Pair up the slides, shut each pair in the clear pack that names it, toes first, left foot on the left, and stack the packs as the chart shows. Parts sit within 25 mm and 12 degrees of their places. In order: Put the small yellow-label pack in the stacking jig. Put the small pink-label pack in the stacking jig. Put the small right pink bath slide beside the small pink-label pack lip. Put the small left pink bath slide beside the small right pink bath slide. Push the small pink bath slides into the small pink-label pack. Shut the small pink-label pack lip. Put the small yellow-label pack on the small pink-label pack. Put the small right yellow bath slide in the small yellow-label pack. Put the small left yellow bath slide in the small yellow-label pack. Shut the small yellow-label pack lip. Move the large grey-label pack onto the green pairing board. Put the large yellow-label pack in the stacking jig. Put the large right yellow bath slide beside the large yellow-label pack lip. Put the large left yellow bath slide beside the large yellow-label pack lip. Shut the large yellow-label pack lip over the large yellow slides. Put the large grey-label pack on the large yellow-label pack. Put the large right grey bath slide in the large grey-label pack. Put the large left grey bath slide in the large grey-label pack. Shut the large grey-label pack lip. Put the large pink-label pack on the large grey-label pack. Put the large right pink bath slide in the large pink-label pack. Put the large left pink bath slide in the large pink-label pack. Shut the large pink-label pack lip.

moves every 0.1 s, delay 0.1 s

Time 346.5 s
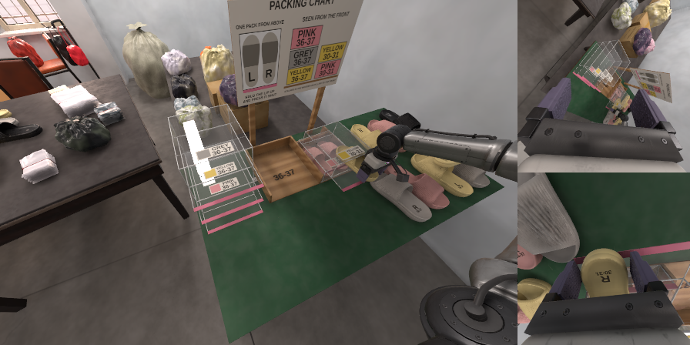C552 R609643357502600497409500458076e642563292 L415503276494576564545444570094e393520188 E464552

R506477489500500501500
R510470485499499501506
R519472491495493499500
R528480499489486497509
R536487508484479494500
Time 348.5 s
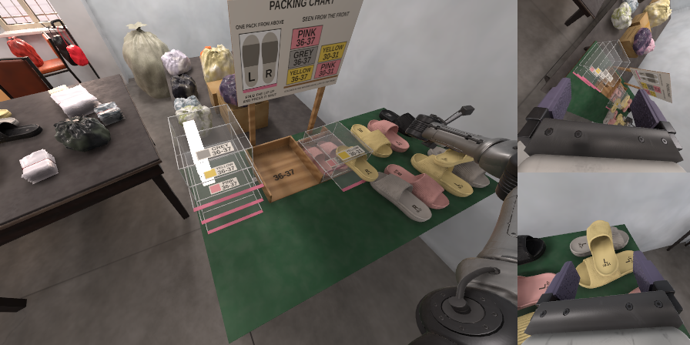C552 R688619380592536514524477406085e638572299 L415503276494576564544444570094e393520188 E464552

R516523501
R508517500
R504509500500499500500
hold
hold
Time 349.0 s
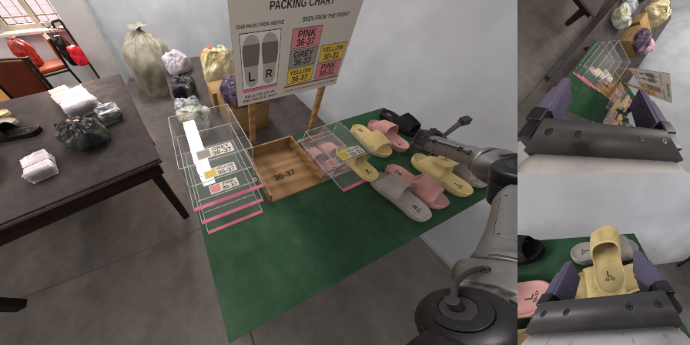C552 R695627381593532519528476407085e637577300 L415503276494576564544444570094e393520188 E464552

hold
R500501500498498501500
R502503499496497502500
R507512498
R511521498499500501500
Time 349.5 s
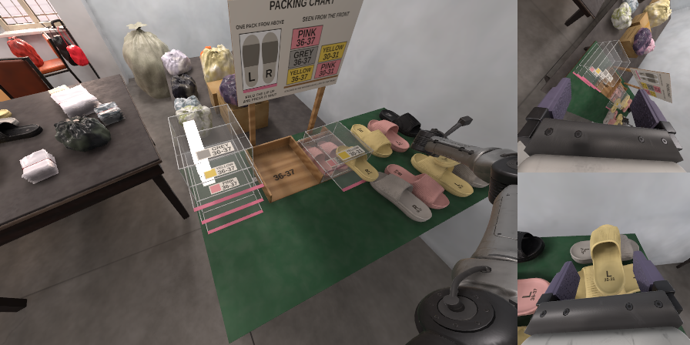C552 R696628381592535521531473409085e637577300 L415503276494576564544444570094e393520188 E464552

R510524497
R510521497
R510518497
R508515498
R504509499
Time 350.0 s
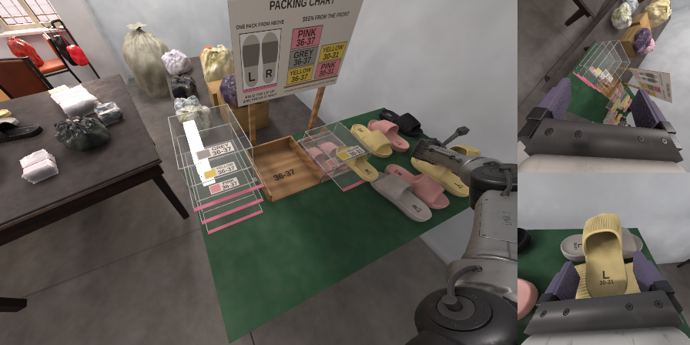C552 R701639379591535520531473409085e634585301 L415503276494576564544444570094e393520188 E464552

R501503500
hold
R500500500500500500460
R500500500500500500460
R500500500500500500460
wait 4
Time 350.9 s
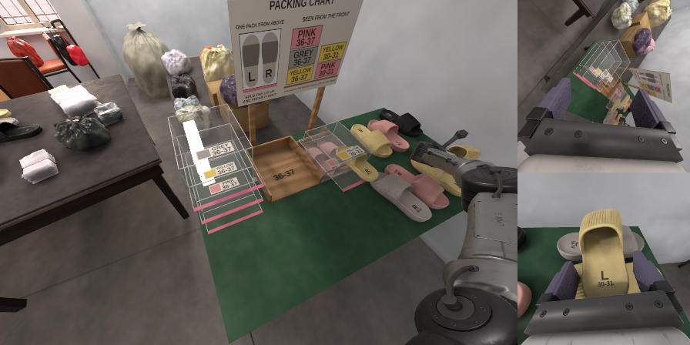C552 R702641379591535520531473409085e633587302 L415503276494576564544444570094e393520188 E464552

R500500500500500500460
R500500500500500500460
R500500500500500500460
R500500500500500500490
R500500500500500500490
R500500500500500500490
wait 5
R499487501
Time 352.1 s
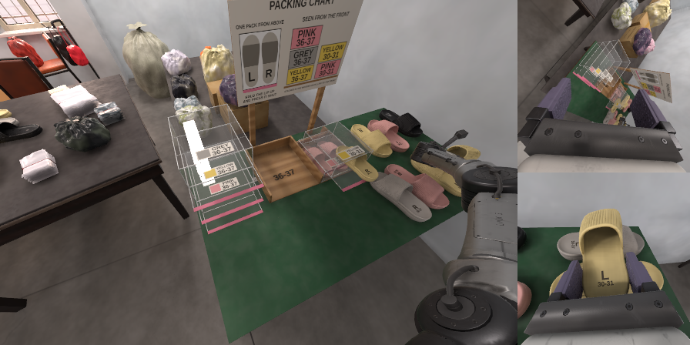C552 R702641379591535520531473409066e633587302 L415503276494576564544444570094e393520188 E464552

R499472502
R501459501
R500455499500498500500
R489463496501490500500e516450483
R475477493502482501500e515445477
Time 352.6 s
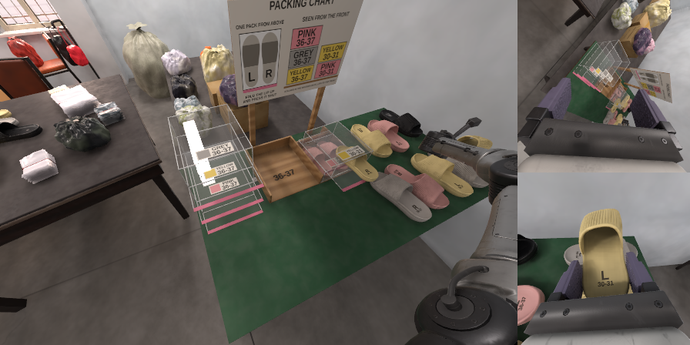C552 R701623379591535523534473410066e640568296 L415503276494576564544444570094e393520188 E464552

R461490487503475502500e512444473
R452497484504470503500e509449470
R447500481503469504500
R445500479502471505500
R444500477502472505500
